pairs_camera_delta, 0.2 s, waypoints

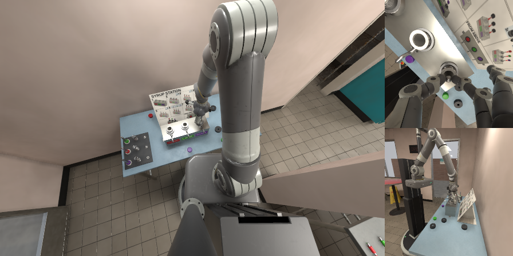R 53 -67 887, 0 45 89, 39 -82 42, 13, tips 0 -20 175, 30 95 176, 0 16 178, -30 95 176. Base. Head 0 63. Camera 944, 0 -45 -89

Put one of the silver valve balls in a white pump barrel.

position x=+0 y=+0 z=+0 grip=+5 thumb thumb_x=+0 thumb_y=-4 thumb_z=+0 index index_x=+0 index_y=+0 index_z=+0 middle middle_x=+0 middle_y=+3 middle_z=+0 ring ring_x=+0 ring_y=+0 ring_z=+0 | base forward=+0 left=+0 turn_left=+0.0
